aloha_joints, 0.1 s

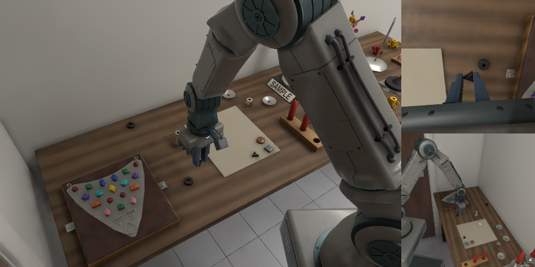R joints 33 36 -19 119 24 28 -14, 351 -325 80, 1 0 -100, 83 56 1, 17. Torso joints 518. Base. Camera 381 229 746, -4 -70 -71, -100 3 2
[0.578, 0.625, -0.323, 2.082, 0.419, 0.493, -0.236, 0.16, 0.518, 0.000, 0.000, 0.000]

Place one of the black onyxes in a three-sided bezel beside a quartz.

[0.466, 0.613, -0.320, 2.054, 0.383, 0.526, -0.181, 0.00, 0.518, 0.000, 0.000, 0.000]
